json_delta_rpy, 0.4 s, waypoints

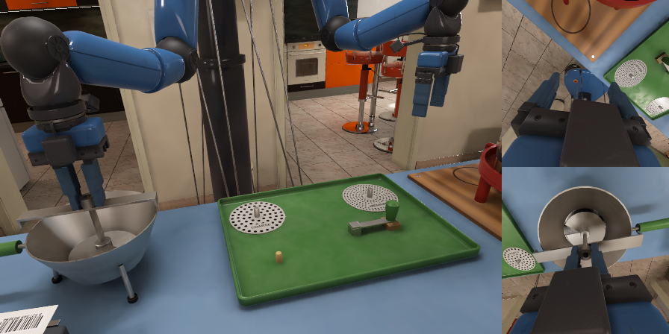R 274 -588 153, 0 0 -100, -53 -85 0, 23. L 523 106 181, 0 0 -100, 0 -100 0, 94. Base. Camera 776 -680 393, -68 60 -43, 68 73 -7

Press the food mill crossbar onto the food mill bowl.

{"right": {"position": {"x": -0.2, "y": 0.1, "z": -8.1}, "grip": 0.00}, "left": {"position": {"x": -0.1, "y": 0.2, "z": 0.0}}, "base": {"forward": 0.1, "left": 0.1, "turn_left": 0.0}}
